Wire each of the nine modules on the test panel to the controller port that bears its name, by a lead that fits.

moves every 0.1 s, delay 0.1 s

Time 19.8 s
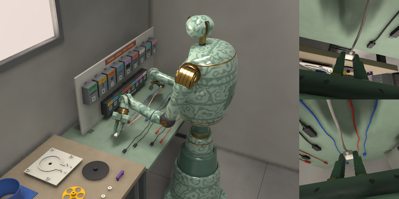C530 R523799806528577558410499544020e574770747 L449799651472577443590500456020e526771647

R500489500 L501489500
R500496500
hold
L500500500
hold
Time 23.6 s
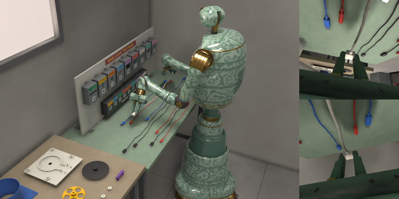C530 R548796854528576558410500544020e599770797 L474797699472577442590500457020e551770697

hold
hold
hold
hold
hold
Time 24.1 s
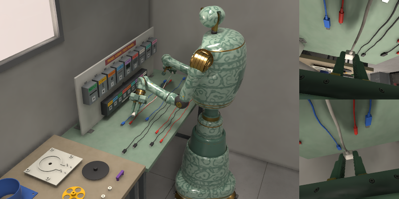C530 R548796854528576558410500544020e599770797 L474797700472577442590500457020e551770697

hold
R500499499
R497500497500497500500 L501497504500503500500
R494500493500494500500 L501494509500506500500
R490500489500490500500 L502492514500509500500
R486501486500487500500 L502490519500512500500
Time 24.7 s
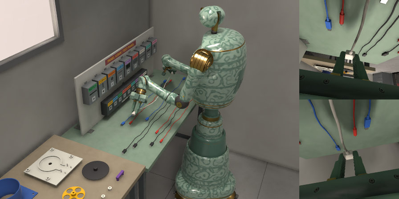C530 R547796853526576559408500540020e600770797 L474795702470577443588500452020e551771697

R483501484500485500500 L502487523500515500500
R481501482500483500500 L502485526500517500500
R481501481499483500500e507501507 L503484527500518500500e499500497
R481501480499483500500e506501509 L503484528500518500500e497500497
R480501480500482500500 L502485527500517500500e496499498
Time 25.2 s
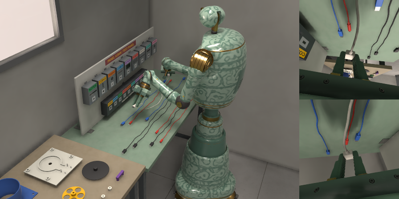C530 R537796844508576564401500512020e603771799 L476788715455577454571500429020e553771696

R480501480500482500500 L502485527500517500500e496499500
R481501480499483500500 L503485528500517500500e495499500
R481501480499483500500 L504485528500518500500
R481500480500482500500 L504484528500518500500
R481500479500482500500 L503484528500517500500
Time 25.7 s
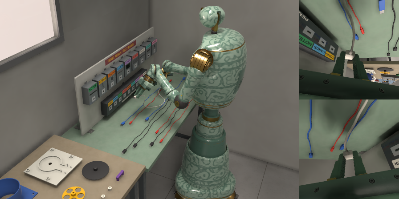C530 R525797832484576563403501475020e604771804 L477779732441576474540499408020e549770696

R481501478499482500500 L504485528500517500500
R481502479499483500500 L504485528501518500500e490496501
R481501479499483501500 L504484528501518500500e488495502
R481501479499482500500 L505485528500518500500e489495504
R481501479500482500500e492494515 L505485529500518500500e489494506
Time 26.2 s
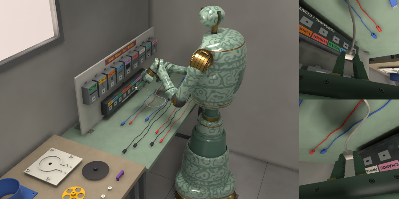C530 R514798820465576554417500445020e602769810 L479771747436576495507500400020e544768698

R480501480500482500500 L504485529500518500500e488493506
R479501481499482500500 L503485529500517500500e486492507
R478501481499483500500 L502485529500517500500
R478501483499483500500 L499486529500518500500
R477502485499483500500 L497488529501517500500
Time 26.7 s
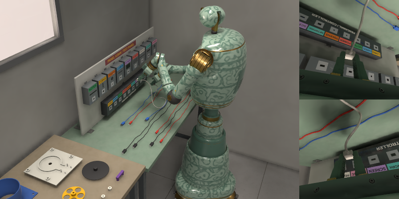C530 R504798810450576541437501422020e598766815 L481763762437577514477499403020e539765702

R474502489500486500500 L492490528501513499500
R473502494500491500500 L488492525500509499500
R475502500 L484496520500505500500
R479502505499499501500 L482499514
R484501506e487491503 L485500508e487490500
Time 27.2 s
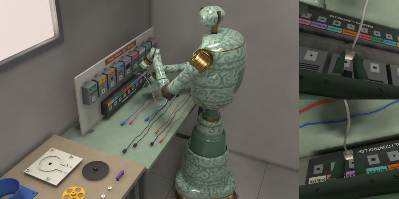C530 R489800805443577529455501411020e587760818 L475759777442577527457499410020e528756707

R489500505 L490501505
R495500502500500500500 L495500502
hold
L500499499
L500500499
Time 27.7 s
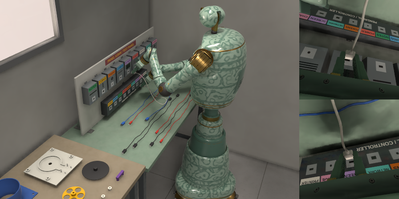C530 R485800807442576529455500411020e584758818 L471759779442577527457499410020e525754707

R500500501
R496498503 L496500501500501500500
R492496505500500501500 L492500503500502500500
R491497504 L492500503
R493498504 L494500503
R495499503 L496499502
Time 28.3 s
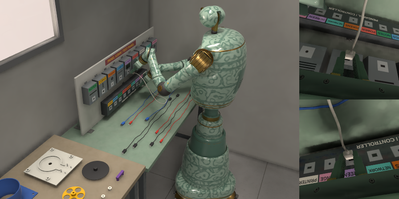C530 R482799809442576529455500411020e582757818 L468760780443577528455499411020e523753707

R496499501 L497499502
R497499501 L497500502
R497500502 L496500502
R497500502
hold
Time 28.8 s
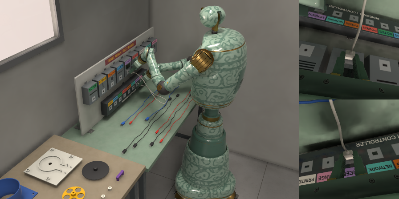C530 R480799809442576529455500410020e580756818 L466759781443577528455499411020e522752708

hold
R494500503 L494500503
R491500505 L491500504
R489500506 L489500505
R489500507 L488500505
R489500507 L488500505
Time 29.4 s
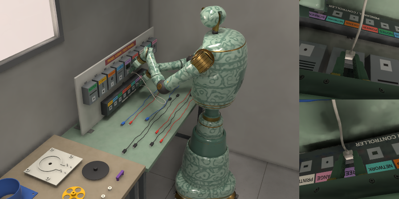C530 R479799810443577528455500410020e579754817 L466759782444578528455499411020e521750709

hold
hold
hold
hold
R498500502 L496500501
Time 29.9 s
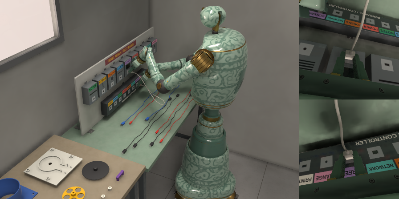C530 R478799810443577528456500410020e578754817 L465759782444578528455499411020e521750709

R502500500 L501500498
R503500500
L501500498
hold
hold
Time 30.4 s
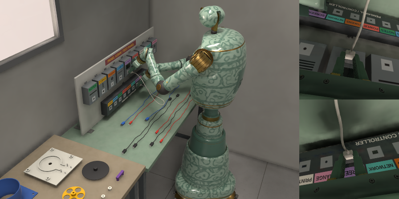C530 R478799810441576529456500410020e579755818 L465759782443577529455500411020e522751708

R501499500500500500500 L501499500500500500500 B500500500
hold
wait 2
R501499500500500500511 L501499499500500500511
hold
hold
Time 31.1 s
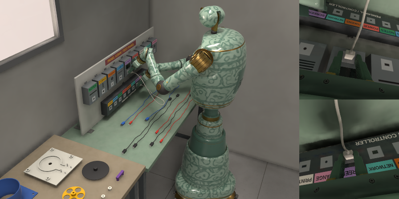C530 R478799810441576528456499410030e580755818 L465759782443577529455500411031e522751708

R500500499 L500500500
R502498498 L502498499
R507493496 L507493496
R515488494 L515489492
R522485489501500500500 L524487488
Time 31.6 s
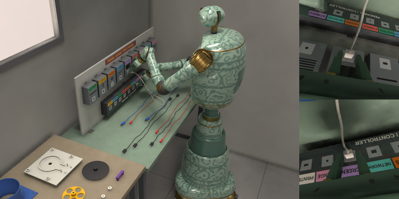C530 R480797809441576528456500410031e581756818 L467757781443577529455500411031e523752708

R528486487501502500500 L532489484500497500500
R530490489500508500500 L536494480500490499500
R529496495500514500493 L536499477499485499493
R527501505500517499500e513511485 L532504473499483500500e538518508
R525504514500518499500e512509489 L524509468500482500500e534516499
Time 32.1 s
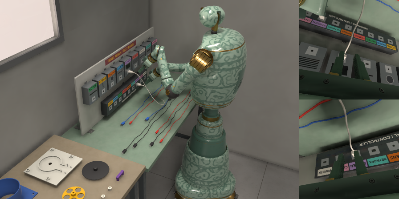C530 R495792805446576536444500417024e590763814 L485754770439577520469500405024e537760711

R521505519501518500500e511508490 L513513463500481500500e528514492
R519505523501519500500e508506491 L502516459499481500500e519512487
R517506525500519500500 L494518459499481500500e512510484
R515506525500518500500 L489519460500481500500e507507483
R515506526500518500500 L485519461500481500500e503505483
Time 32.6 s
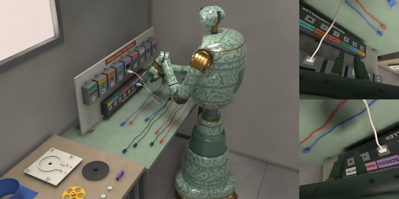C530 R506795817462576552419500442024e595767810 L487762749436577498503500400024e549768706

R515506525500518500500 L484518462500481500500e500504485
R515506525501518499500 L484519463500481500500e499503486
R514506526501518499500 L483520465499481500500e498502487
R513506525500518500500 L482522467499482500500
R514505525500518500500 L482524469500482500500
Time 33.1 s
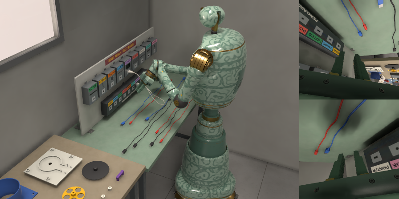C530 R514799831483576562404500473024e596768806 L478773729441577475539500408024e550770697

R515505525501518500500 L481526471500482500500
R514506525501518500500 L481528475500482500500
R514506525500518500500 L480529478500482500500e487496496
R514506524500518500500 L480530482500482500500e484494499
R514505524500518500500 L480531485500482501500e483493504
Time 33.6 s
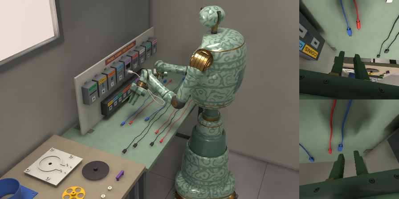C530 R522803845505577564400500507024e592767805 L467789715453577456568499427024e545769694

R514505523500517500500 L482530489501484501500e483491507
R513505521500516500500 L484527492501486500500e483490508
R512504519501514500500 L487523494501488500500e483490508
R510504515501511500500 L489518495500490500500
R507502512500509500500 L492514496500493500500
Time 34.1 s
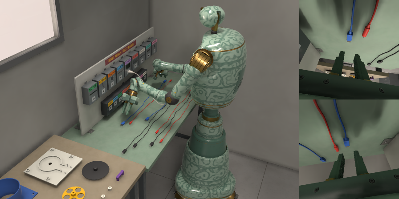C530 R529806858525576560408500538024e586763807 L457805709469576444587500451024e534763698

R505501509500507500500 L495510498501495500500
R504501505500504500500 L496506499501497501500
hold
L500499499500500500500
hold
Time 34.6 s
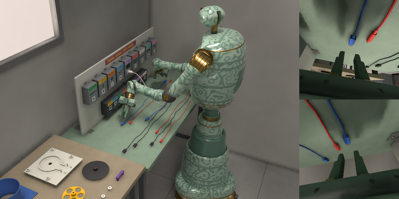C530 R531807860529577557411500545024e585762808 L455808708471577443590500456024e531761700

R500499500
hold
hold
R500499500
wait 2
R501506501 L500506499
R502513502500501501500 L499513498
R503517503 L499518497
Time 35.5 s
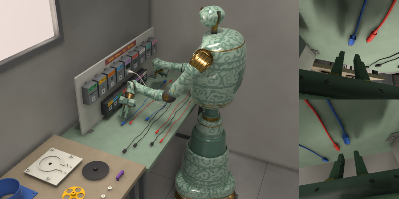C530 R531809861529577557411500545024e585762809 L455810707471577443590500456024e531761699

R502519503 L500519497
R501517501 L500517498
R500514500 L500514499
R500510500 L500510500
R501507500 L500506500
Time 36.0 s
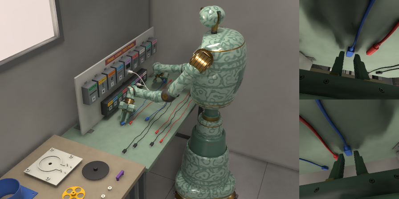C530 R531818862529577557411500545024e584761811 L455819706471577442590500456024e529760699

hold
hold
R500500499500500500476 L501500500500501500476
hold
R500499500 L500500500500500500500
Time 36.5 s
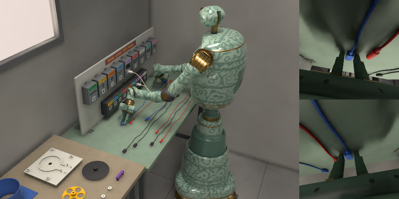C530 R531819862529577557411500545015e584761811 L455820707471577443589500455015e529760699

hold
R500498500 L500499500
R500493499e503501502 L501493500
R500485499 L501484500
R500474499 L501474501
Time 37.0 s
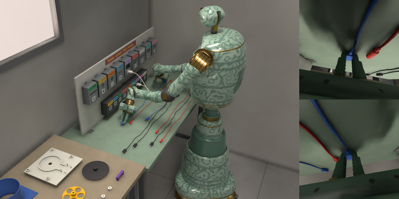C530 R531817862529577557411500545015e585761811 L455818707471577443589500455015e530760699

R501467498 L502467500e504503498
R505466496 L506467498
R511471493 L512471495
R522479488 L523480490
R532486483 L532487485
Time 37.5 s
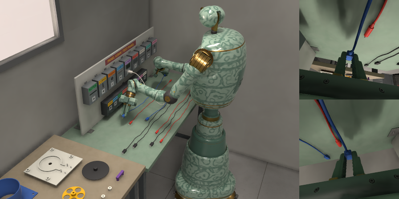C530 R535801859528577557411499545015e590765804 L459802705471577443589501455015e537765697

R541490480e534518477 L540491480e537519487
R545492477e538516476 L545493477e541517485
R544494478e537512475 L544494478e541513486
R541494479e536509480 L541494480e538509488
R532496484e530506488 L532496484e530506491
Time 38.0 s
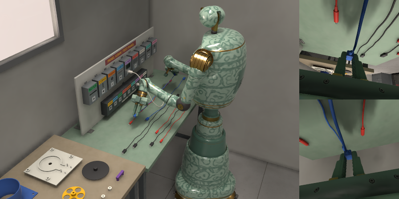C530 R557796848528577557411499545015e610773792 L481798695470577443589501455015e559773689

R522497489e520503492 L522498489e521503494
R511499494e510501495 L512499495e510501497
R503500498500500500500e503500498
hold
hold
